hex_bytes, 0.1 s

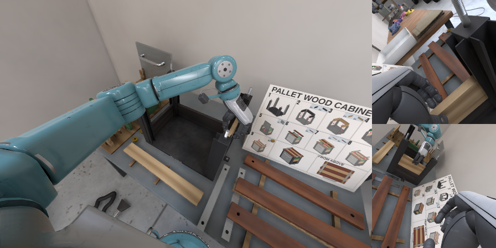R 573 222 32, 0 100 0, -49 0 87, 19, tips 17 23 106, 17 71 107, 6 44 74. L 162 386 303, -7 100 3, -84 -8 53, 22, tips 15 -28 124, 24 -66 126, 7 -65 125. Base. Head 20 49. Camera 561, 0 75 66, 100 0 0

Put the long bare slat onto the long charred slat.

800800800800800800CB18008008008008008008008008008018077A6800800800BC9800800800800800800800800800800800800800800
